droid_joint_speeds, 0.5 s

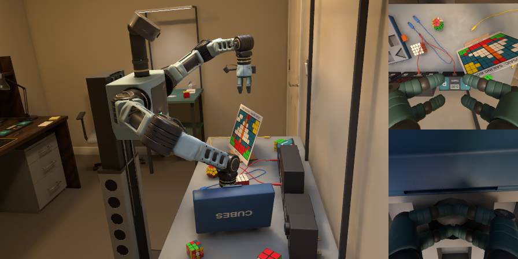R joints 89 53 -125 108 -104 57 48, 406 -240 15, 0 0 -100, -98 -21 0, 0, tips 19 -6 109, 19 6 109, -19 6 108, -19 -7 109. L joints 126 46 -106 101 -64 96 142, 451 189 369, 0 0 -100, 1 100 0, 23, tips 19 20 109, 19 -19 109, -19 -20 109, -19 20 109. Torso joints 720. Base. Camera 526 -1232 701, -21 92 -32, 98 19 -8

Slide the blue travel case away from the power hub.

[-0.10, 0.28, 0.02, 0.37, -0.31, 0.08, 0.36, 1.00, 0.000, 0.000, 0.000, 0.000, 0.000, 0.000, 0.000, 0.000, 0.000, 0.000, 0.000, 0.000, 0.00, 0.00, 0.00, 0.00, 0.00, 0.00, 0.00, 0.79, 0.000, 0.000, 0.000, 0.000, 0.000, 0.000, 0.000, 0.000, 0.000, 0.000, 0.000, 0.000, -0.001, 0.000, 0.000, 0.000]
